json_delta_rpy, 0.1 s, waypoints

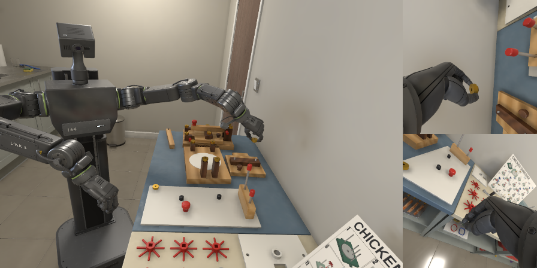R 598 -23 962, 0 0 -100, 65 76 0, 0, tips 12 36 103, 20 42 105, 5 43 105, -9 35 51, -18 34 46. L 619 542 1103, -27 50 -82, -88 -47 0, 10, tips 12 -24 104, 13 -56 105, 5 -38 53, -9 -35 47, -18 -35 43. Base. Camera 1171 -116 1469, -74 53 -41, 54 83 10

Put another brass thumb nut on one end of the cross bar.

{"right": {"position": {"x": -0.3, "y": -0.7, "z": 0.8}, "thumb": {"thumb_x": 0.8, "thumb_y": 1.6, "thumb_z": -1.1}, "index": {"index_x": 0.0, "index_y": -1.2, "index_z": -0.5}, "middle": {"middle_x": -0.6, "middle_y": -0.6, "middle_z": 0.1}, "ring": {"ring_x": -0.1, "ring_y": 0.0, "ring_z": 0.1}, "little": {"little_x": 0.2, "little_y": -0.1, "little_z": -0.2}}, "left": {"position": {"x": -66.4, "y": 111.2, "z": 0.2}, "rotation": {"roll": 0.1, "pitch": 0.0, "yaw": 11.2}, "grip": 0.00, "thumb": {"thumb_x": 0.7, "thumb_y": -12.4, "thumb_z": -3.3}, "index": {"index_x": 1.9, "index_y": 11.8, "index_z": -3.6}, "middle": {"middle_x": 0.0, "middle_y": 0.0, "middle_z": -0.1}, "ring": {"ring_x": 0.8, "ring_y": 0.7, "ring_z": 0.5}, "little": {"little_x": 0.3, "little_y": 0.0, "little_z": -0.1}}, "base": {"forward": -0.1, "left": 0.5, "turn_left": 0.0}}
